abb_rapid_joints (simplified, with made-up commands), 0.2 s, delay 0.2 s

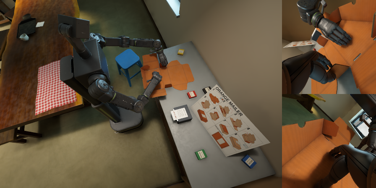R joints 30 18 -50 83 59 -61 -44, 468 5 13, 1 3 -100, 16 99 3, 81, tips 13 -10 103, 18 89 104, 4 90 105, -11 91 102, -23 87 86. L joints 47 23 -48 62 80 -65 -84, 591 107 60, 26 -2 -97, 10 100 0, 20, tips 14 -25 105, 18 -56 105, 3 -58 104, -10 -64 102, -23 -66 92. Torso joints 831. Base. Camera 305 -661 1119, -1 45 -89, 95 -27 -14
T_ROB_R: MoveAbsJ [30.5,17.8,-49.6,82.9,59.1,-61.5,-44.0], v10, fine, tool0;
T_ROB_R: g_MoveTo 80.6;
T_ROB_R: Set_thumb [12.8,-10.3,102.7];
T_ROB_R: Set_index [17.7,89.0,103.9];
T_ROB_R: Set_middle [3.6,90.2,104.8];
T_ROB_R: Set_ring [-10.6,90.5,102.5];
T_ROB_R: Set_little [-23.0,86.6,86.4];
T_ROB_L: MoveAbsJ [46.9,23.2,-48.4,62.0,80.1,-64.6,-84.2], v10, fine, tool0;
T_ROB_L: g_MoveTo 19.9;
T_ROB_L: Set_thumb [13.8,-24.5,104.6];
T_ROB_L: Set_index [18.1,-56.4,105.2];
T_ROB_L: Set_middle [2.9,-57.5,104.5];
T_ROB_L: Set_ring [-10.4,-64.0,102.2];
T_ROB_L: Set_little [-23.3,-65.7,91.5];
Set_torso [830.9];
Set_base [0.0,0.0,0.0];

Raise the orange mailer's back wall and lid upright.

T_ROB_R: MoveAbsJ [30.8,16.9,-50.4,80.8,58.2,-61.6,-43.8], v50, fine, tool0;
T_ROB_R: g_MoveTo 72.6;
T_ROB_R: Set_thumb [12.8,-5.9,103.4];
T_ROB_R: Set_index [17.8,89.9,104.3];
T_ROB_R: Set_middle [1.7,91.7,105.8];
T_ROB_R: Set_little [-23.3,87.6,85.5];
T_ROB_L: MoveAbsJ [47.1,23.0,-48.4,61.5,80.2,-64.7,-84.6], v10, fine, tool0;
T_ROB_L: g_MoveTo 0.0;
T_ROB_L: Set_thumb [16.7,-46.8,98.9];
T_ROB_L: Set_index [17.2,-41.7,100.3];
T_ROB_L: Set_middle [4.2,-43.5,98.0];
T_ROB_L: Set_ring [-10.4,-63.8,102.2];
T_ROB_L: Set_little [-23.6,-66.0,91.2];
Set_torso [830.0];
Set_base [0.2,0.0,0.0];
